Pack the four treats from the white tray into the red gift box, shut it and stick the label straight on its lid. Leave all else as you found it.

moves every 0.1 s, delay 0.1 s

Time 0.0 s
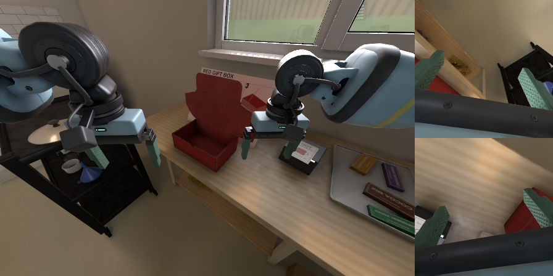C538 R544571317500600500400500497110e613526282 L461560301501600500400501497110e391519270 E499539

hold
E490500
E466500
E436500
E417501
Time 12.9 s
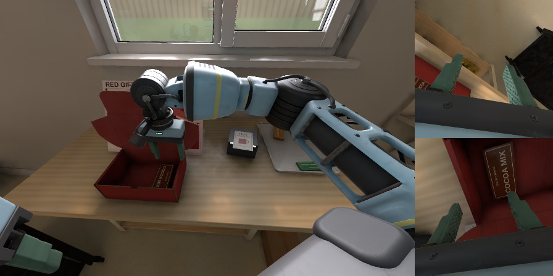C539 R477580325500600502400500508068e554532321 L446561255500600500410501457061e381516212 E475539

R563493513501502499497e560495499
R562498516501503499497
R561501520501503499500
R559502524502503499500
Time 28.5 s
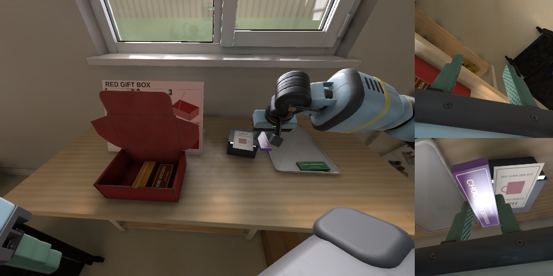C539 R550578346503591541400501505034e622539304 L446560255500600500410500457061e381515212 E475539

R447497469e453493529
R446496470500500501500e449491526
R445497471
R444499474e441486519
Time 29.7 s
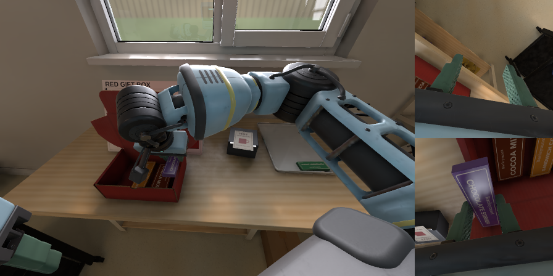C539 R476578321503591541400501505034e549527319 L446560254500600500410500457061e382515212 E475539

R475509507
R488505505
hold
hold
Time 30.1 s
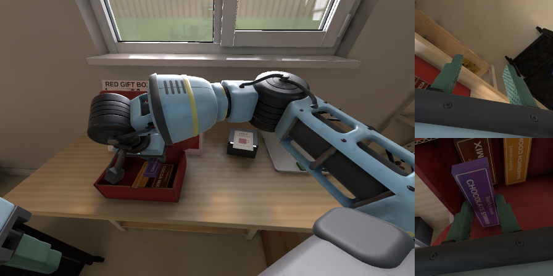C539 R463582323502591541400500505034e538530316 L446560254500600500410500457061e382515212 E475539

hold
hold
R500508500
R500517500
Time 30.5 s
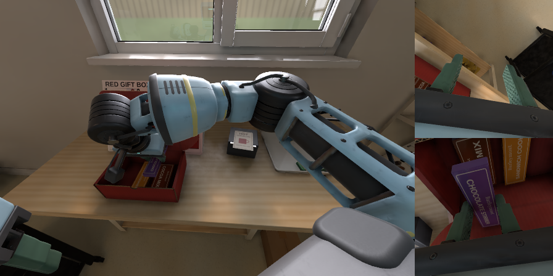C539 R463582323502591541400500504034e538530316 L446560255500600500410500457061e381515212 E475539

R500527500
R500533500
R500533500
R500528499
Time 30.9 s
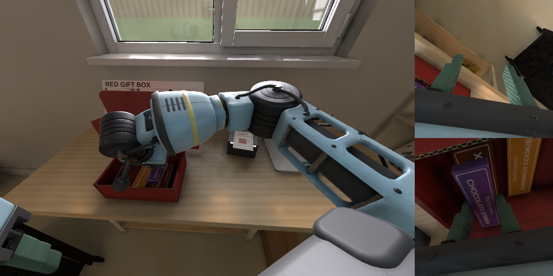C539 R463593324502591541400500504034e538535317 L446560254500600500410501457061e381515212 E475539

R500521499
R500515500500500500512
R500508500
hold
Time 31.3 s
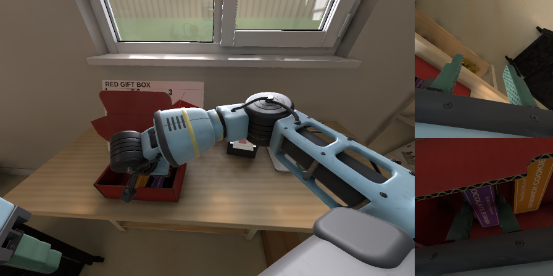C539 R463603323502591541400500504038e537541317 L446560254500600500410500457061e381515212 E475539

hold
R500498500
R500489501
R501477501
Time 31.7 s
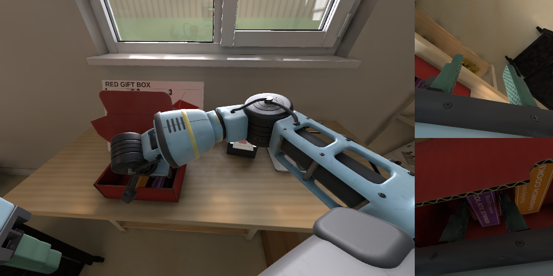C539 R463602323502591541400500504046e537541317 L446560254500600500410500457061e381515212 E475539

R504463501500502500500
R509454501499504501500
R526457503498509502500
R545467506497515503500
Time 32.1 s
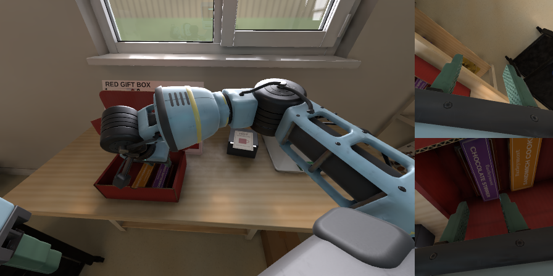C539 R467586324503592540400499509046e540533318 L446560255500600500410501457061e382515212 E475539

R557480507496519504500
R561490507495520505500
R563496506496520504500e560500504
R564499506496520504503e561501500
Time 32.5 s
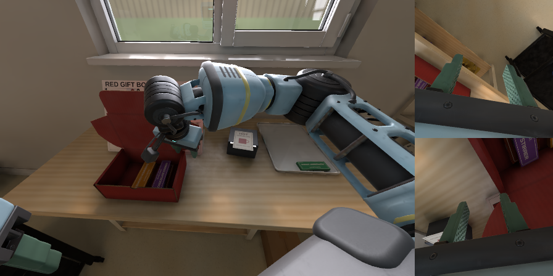C539 R491578327506594533407494536046e561530322 L446560255500600500410501457061e381515212 E475539

R563501506495519504500e561506496
R564503506495519504500e561509490
R564504506496520503500e561508486
R563504505496520503500e559508482
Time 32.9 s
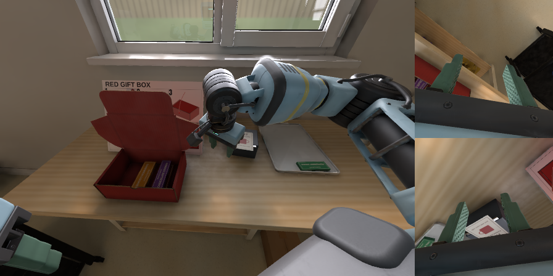C539 R519578330508597525422491561049e588531320 L446560254500600500410501457061e381515212 E475539

R563504505495520504500e559509475
R562505506495519504500e556510471
R562505506496519504500e552509467
R562506505496519503503
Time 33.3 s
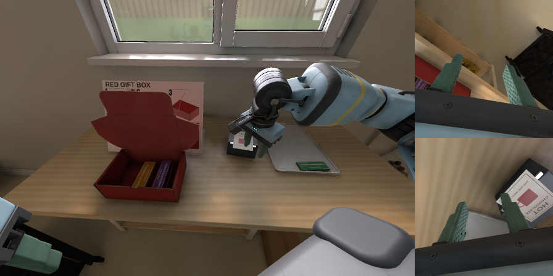C539 R546580333508598515443492582049e614535310 L446561255500600500410501457061e381515212 E475539

R562507505496519503500
R561508506496519504500
R561510506496519504500
R560512505496518504500
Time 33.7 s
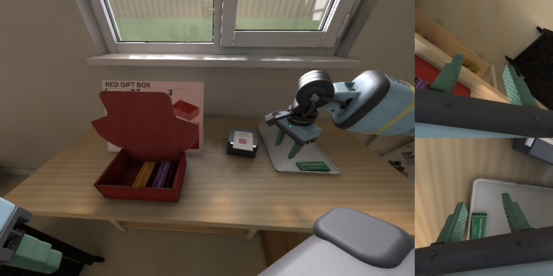C539 R573583336505600507470495595052e633540294 L446561255500600500410501457061e381515212 E475539

R556514505496517503500
R551515505497516503500
R537513503498512502500
R525510502499508501500
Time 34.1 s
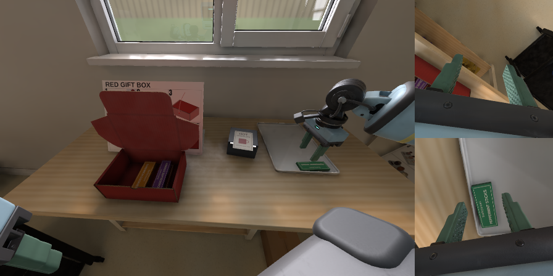C539 R596590338501600501495499600052e643543279 L446561255500600500410501457061e381515212 E475539

R512505501
hold
hold
R503507500
